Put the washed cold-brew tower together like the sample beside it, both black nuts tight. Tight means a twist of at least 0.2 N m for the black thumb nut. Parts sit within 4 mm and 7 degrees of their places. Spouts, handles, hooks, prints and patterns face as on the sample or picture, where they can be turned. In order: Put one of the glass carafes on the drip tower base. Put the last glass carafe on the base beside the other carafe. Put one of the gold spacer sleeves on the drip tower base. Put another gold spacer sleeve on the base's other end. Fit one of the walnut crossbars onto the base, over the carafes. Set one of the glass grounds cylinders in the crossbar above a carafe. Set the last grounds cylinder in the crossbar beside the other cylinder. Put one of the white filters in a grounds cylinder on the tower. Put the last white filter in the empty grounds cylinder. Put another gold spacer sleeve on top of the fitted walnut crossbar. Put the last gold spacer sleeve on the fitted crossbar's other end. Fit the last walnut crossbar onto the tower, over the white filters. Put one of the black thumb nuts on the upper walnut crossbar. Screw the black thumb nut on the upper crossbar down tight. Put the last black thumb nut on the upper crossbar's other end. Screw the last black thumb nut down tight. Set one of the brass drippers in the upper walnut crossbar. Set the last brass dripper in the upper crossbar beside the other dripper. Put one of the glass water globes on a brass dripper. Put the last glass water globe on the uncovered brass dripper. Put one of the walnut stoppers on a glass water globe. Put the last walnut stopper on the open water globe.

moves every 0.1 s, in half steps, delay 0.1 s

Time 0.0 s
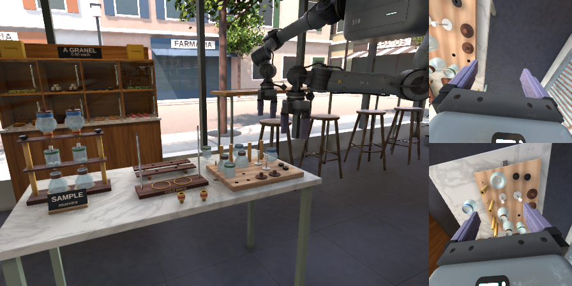C515 R562551563500600500541500409094e582454628 L572557483500600500541500409094e659511458

hold
B500499502
B498498508
B497496515
B496494523
B494492530
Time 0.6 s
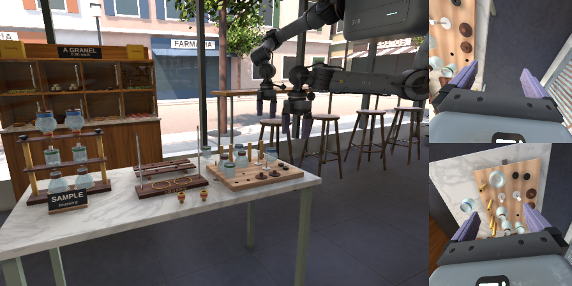C515 R560551560500600500545500411094e577454626 L574557481500600500545500411094e662511460

B492490537
B491488544
B491486551
B490485557
B489483562
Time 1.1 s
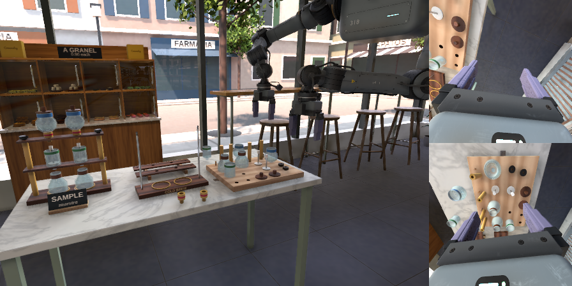C515 R554551549500600500560500420094e559454617 L582557473500600500560500420094e672511468

B488482566
B487481570
B486480574
B486479577
B486478580
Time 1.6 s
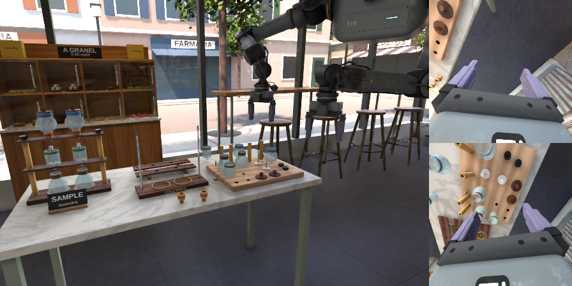C515 R550551530500600500580500439094e536454596 L597557465500600500580500440094e685511484

B485477581
B485477582
B485477582
B485478581
B486478581
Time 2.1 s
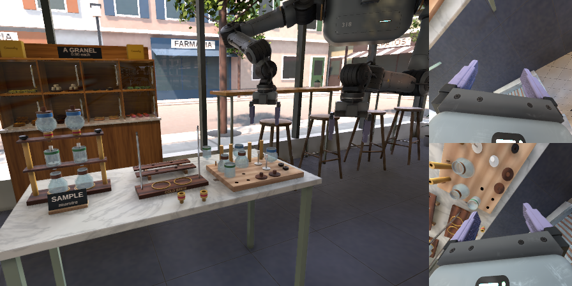C515 R551551508500600500594500467094e517454567 L616557460500600500595500467094e693511506

B486478579
B486479575
B487481572
B488482568
B488483564
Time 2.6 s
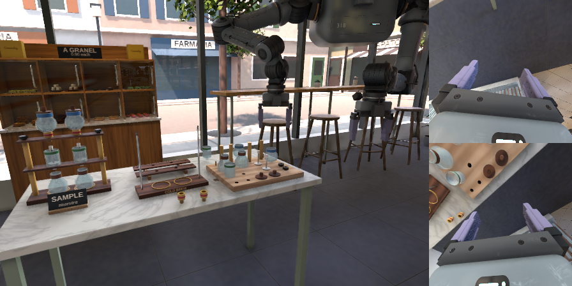C515 R558551489500600500600500495094e509454535 L634557462500600500600500496094e695511528

B489484558
B490485553
B491487547
B492489541
B494491533
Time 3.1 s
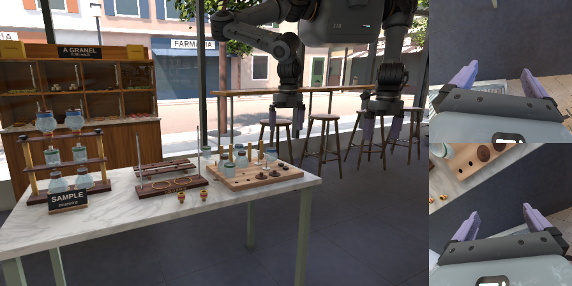C515 R565551477500600500599500515094e508454513 L645557466500600500599500515094e692511542

B496493526
B499496519
B500498511
hold
hold
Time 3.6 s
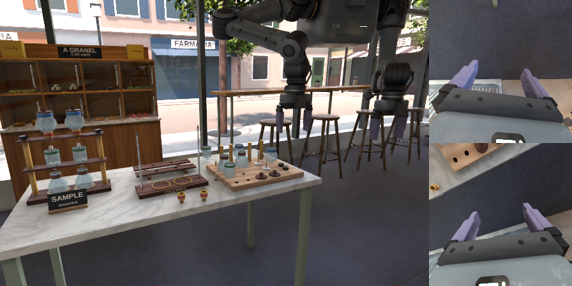C515 R569551473500600500598500521094e509454506 L649557466500600500598500521094e691511546

hold
hold
R488508522500498500462
R475518549500496500500
R462528574500494500500
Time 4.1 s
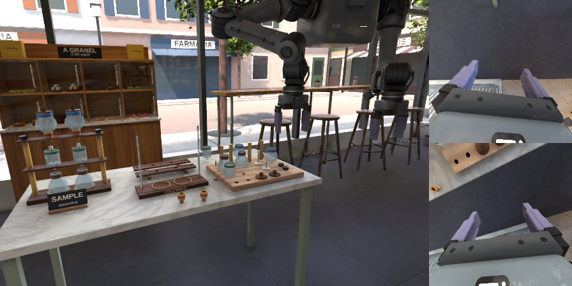C515 R567552477500600500598500522094e508453507 L649557466500600500598500521094e691511546

R456534589500492500500
R453534594500492500500
R453534594500492500500
R451536594500492500500
R451536594499492498500
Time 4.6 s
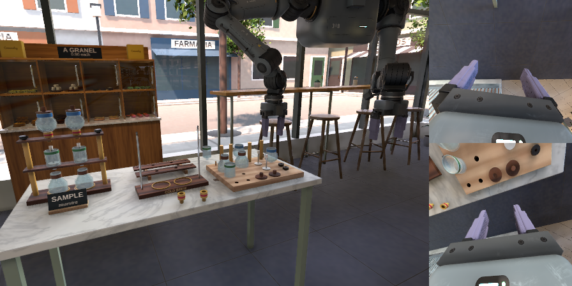C515 R554563504499600500595500530056e501440519 L649557466500600500598500521094e691511546

R453534594499492498500
R453534594500492500500
R455534593500492500500
R453536594500492500500
R453536592498492499500
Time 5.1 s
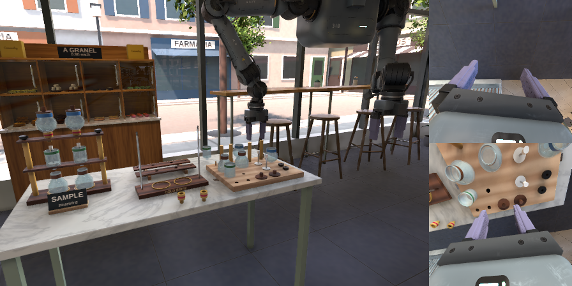C515 R542572528500600501593500537056e500436522 L649557466500600500598500521094e691511546

R455536591498492499500
R460540581500492500500
R466544567500494500500
R481546541
R493540517
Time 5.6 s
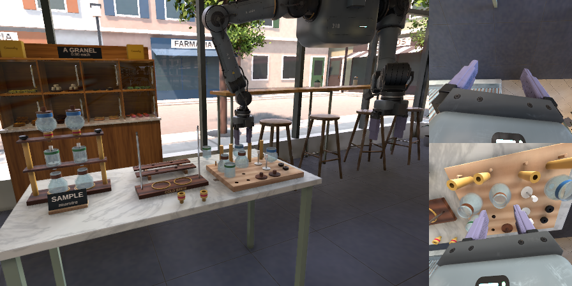C515 R531584550500600500590500543056e500447528 L649557467500600500598500521094e691511546

R498524501
R499508498
hold
hold
hold
hold
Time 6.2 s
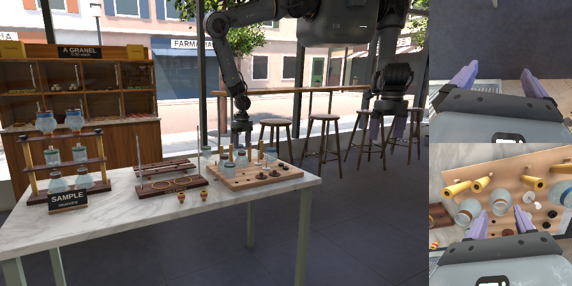C515 R531587551500600500590500543056e501450528 L649557466500600500598500521094e691511546

hold
R500518500
R500538500
R502542499
R500534500500498500476
R498520501
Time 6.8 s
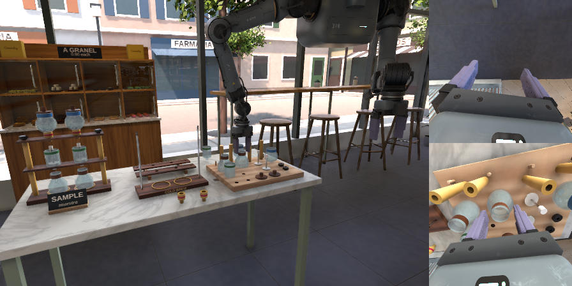C515 R531595550500600500590500543056e502456529 L649557466500600500598500521094e691511546

hold
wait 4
R500500500500500500492
hold
hold
R500478500
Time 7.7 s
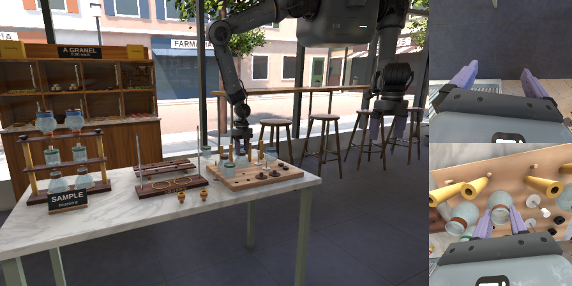C515 R531596550500600500590500544038e503458530 L649557466500600500598500521094e691511546

R502452499
R496430493
R494420481
R492424452
R489434424
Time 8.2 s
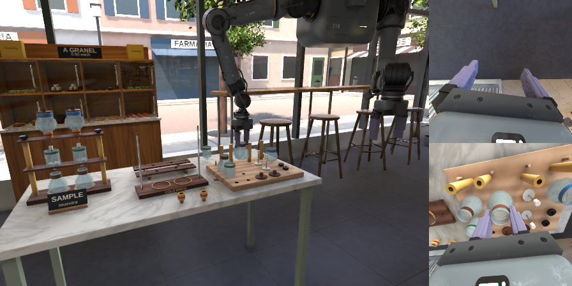C515 R530580548500600500590500544038e499441526 L649557467500600500598500521094e691511546

R485450402
R481466397
R475474397
R465476400
R447474408e501470504
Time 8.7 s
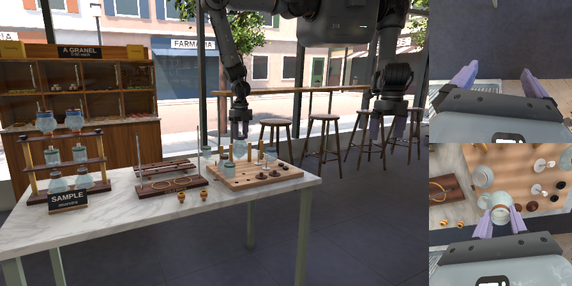C515 R525569521500600500590500544038e500426522 L649557466500600500598500521094e691511546

R432470420
R416470438
R404470452
R400470466
R397470477
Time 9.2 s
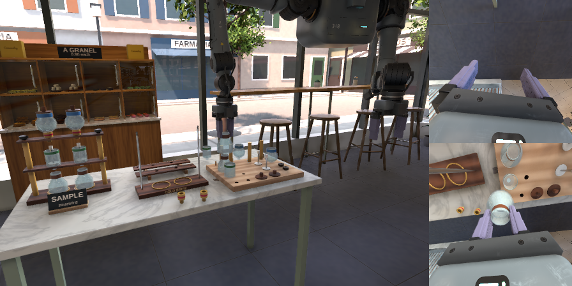C515 R503561503500600500590500544038e500418523 L649557466500600500598500521094e691512546

R393472487
R393472491
R391472493501500502500
R391472493
R391472493
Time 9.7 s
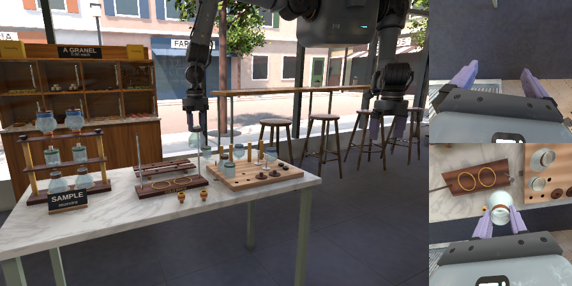C515 R473553500500600500590500544038e500416523 L649557466500600500598500521094e691512546

R393474493
R396480494
R400490493
R421520495
R447548497
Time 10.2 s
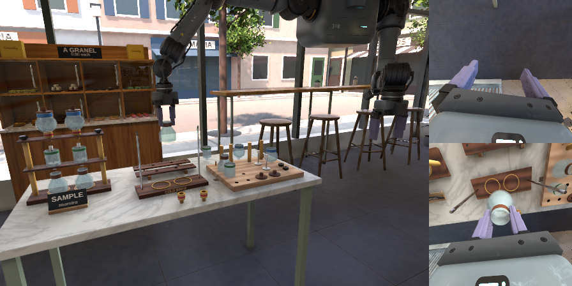C515 R447549498501600500590499544038e500425522 L649557466500600500598500521094e691512546

R477556499
R494546500
R498526499
hold
hold
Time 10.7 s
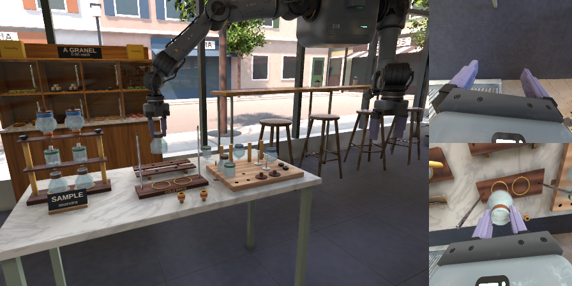C515 R440560498500600500590500544038e501443521 L649557466500600500598500521094e691512546

hold
hold
R500506500 L500508500
R500518500e500520500 L500520500e500518500
R500532500e500532500 L500532500e500536500
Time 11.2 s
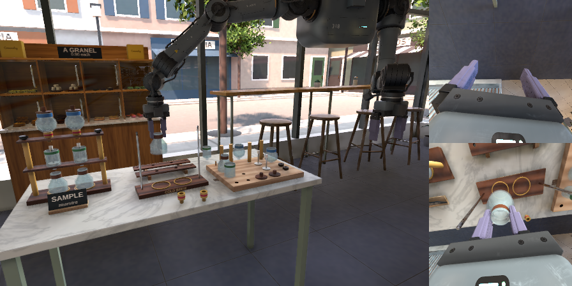C515 R440562498500600500590500543038e501445521 L649560466500600500598500521094e691513546

R498542501e500544500 L501542502e500544500
R498550499e504554499 L500550500e500542500
R500550500e504554499 L500552500e500540500
R502540499e500540500 L500542500e500538500
R498534501e500534500 L498536499e500538500
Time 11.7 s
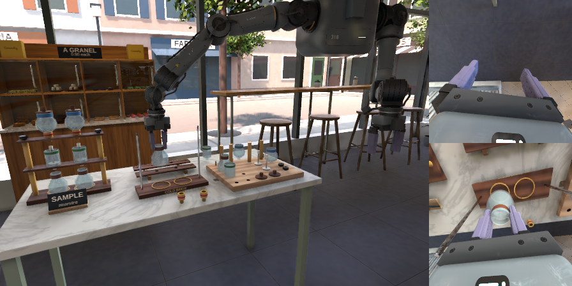C515 R440574498500600500590500544038e501457521 L649571467500600500598500521094e691522546

R498536499e499536498 L498538499e500540500
R499538498e500538500 L500538500e500542500
R502540499e500540500 L500540500e500542500
R499538502e500538500 L500538500e500540500
R498538501e500540500 L500540500e500540500
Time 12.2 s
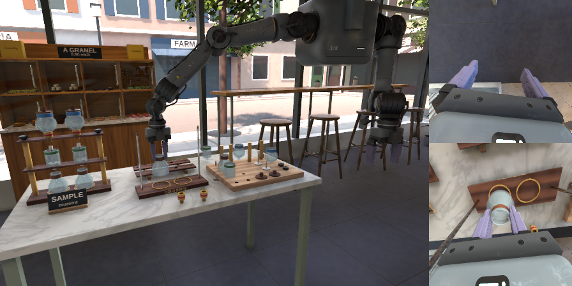C515 R440585498500600500590500544038e501467521 L649582466500600500598500521094e691533546

R499538498e500538500 L500538500e500540500
R500536500e500534500 L500538500e500540500
R500528500e498524501 L500530500e500540500
R500516500e496514501 L498518501e499530498
hold
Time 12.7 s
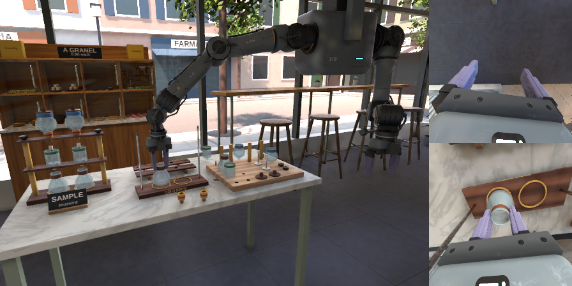C515 R440595498500600500590500544038e501477521 L649592467500600500598500521094e691544546

L499500498
R499500498
hold
hold
R498500499
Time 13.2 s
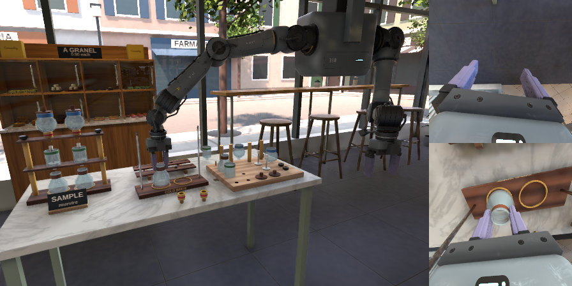C515 R440595498500600500590500543038e501478521 L649592466500600500598500521094e691546546

R496502495
R499504496
R499504498
R498510499
R499516498
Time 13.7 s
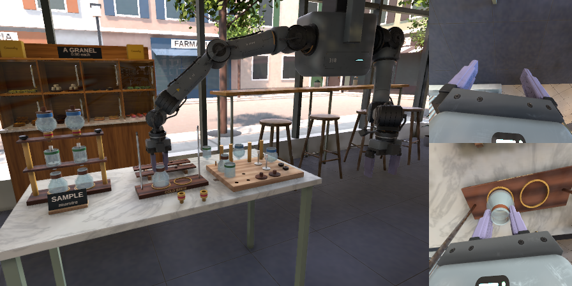C515 R440596497500600500590500544038e502481521 L649592466500600500598500521094e691546546

R502512499
hold
hold
R500502500500500500514
hold
hold
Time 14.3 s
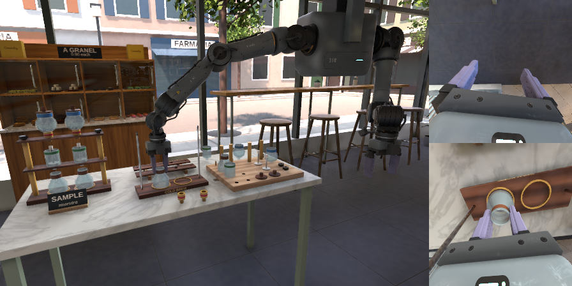C515 R440598497500600500590500544038e502483520 L649592466500600500598500521094e691546546

hold
hold
hold
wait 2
R498476501
R498454501500500500504
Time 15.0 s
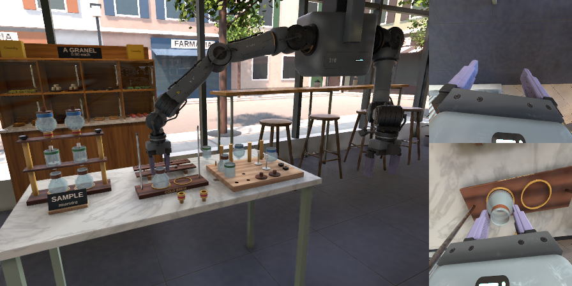C515 R440596497500600500590500544052e501481521 L649592466500600500598500521094e691546546

R499446502
R505454509500502500500
R517466535500506500500
R532478563499510498500
R541486586499512498500
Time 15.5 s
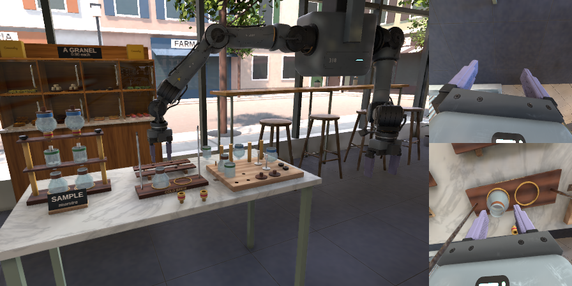C515 R443585505500600500592500540056e500461522 L649592466500600500598500521094e691546546

R545490593500514500500
R545492593500514500500e501454518
R547494592499514498500
R549496592499514498500
R555496590500516500500
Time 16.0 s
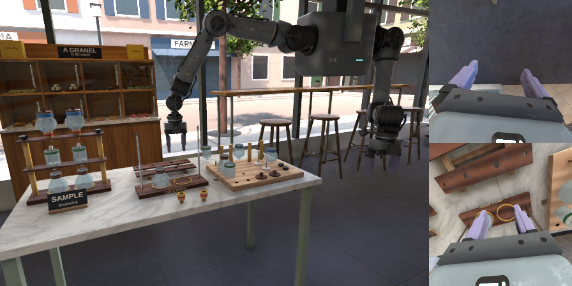C515 R456583530500600500596500527056e500449526 L649592466500600500598500521094e691546546

R564496581500516500500
R575496569499518498500
R586494549501520498500
R597496529502520499500
R602496506500518500500
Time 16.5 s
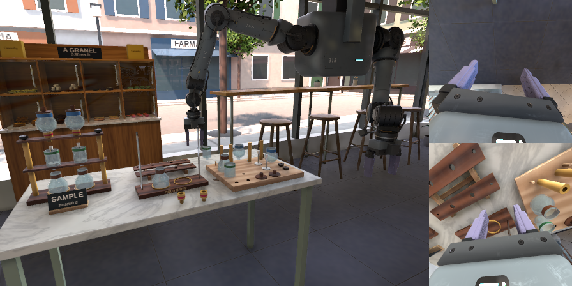C515 R478581546500600500600500509056e502442527 L649592467500600500598500521094e691546546

R603496489500516500500
R599496474500516500500
R593500461499516498500
R579510463499512498500
R558520470502508499500
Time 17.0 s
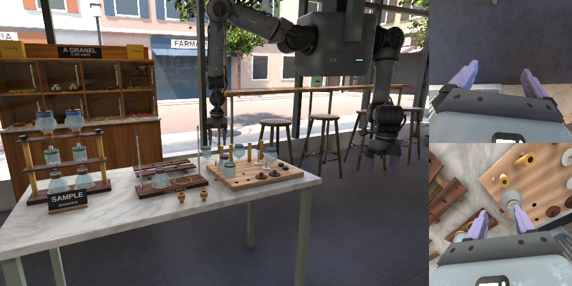C515 R504582539500600499600500495056e503437528 L649592466500600500598500521094e691546546

R533530484
R513532494500502500500
R503522497
hold
R500500500
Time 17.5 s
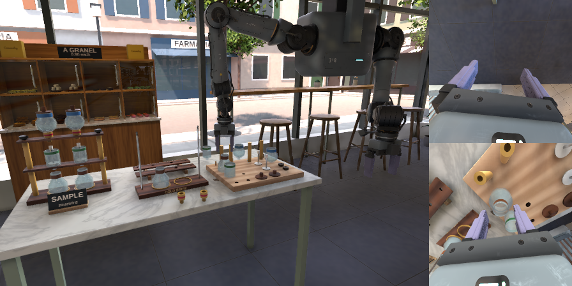C515 R509588537500600500600500492056e501443527 L649592466500600500598500521094e691546546

hold
hold
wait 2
R500518500
R500538500
R500542500
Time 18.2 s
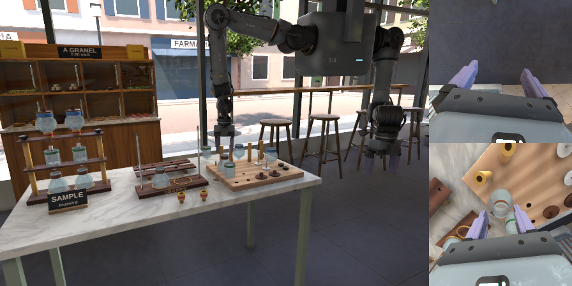C515 R509592537500600500600500492056e500447527 L649592466500600500598500521094e691546546

R500534500500500500476
R500520500
hold
hold
R500500500
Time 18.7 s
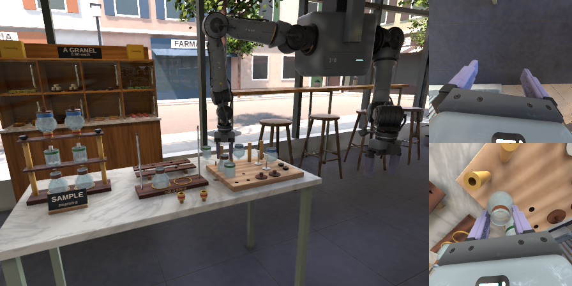C515 R509596537500600500600500492042e500452526 L649592466500600500598500521094e691546546

hold
hold
R500500500500500500493
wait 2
R498480501
R492462500
R468466504
R444478509
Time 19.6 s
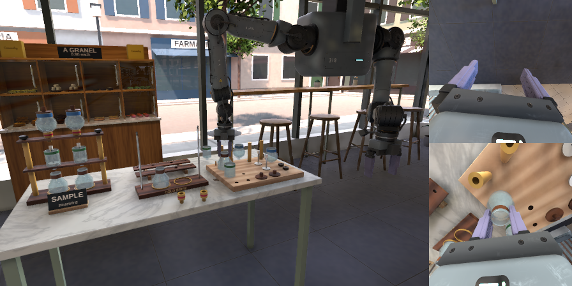C515 R507591537500600500600500492038e501446527 L649592466500600500598500521094e691546546

R416488513
R398494515
R391496514
R391496514
R392496510
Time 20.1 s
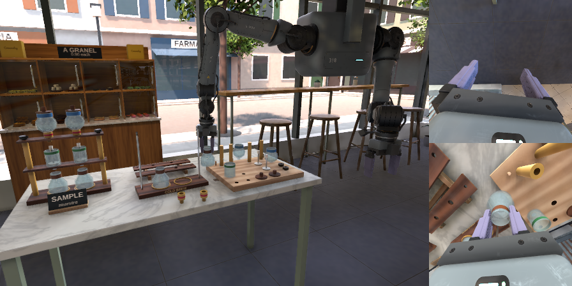C515 R482589541500600500600500492038e500448527 L649592466500600500598500521094e691546546

R394496503
R400496487
R412494464
R440494435
R475496411
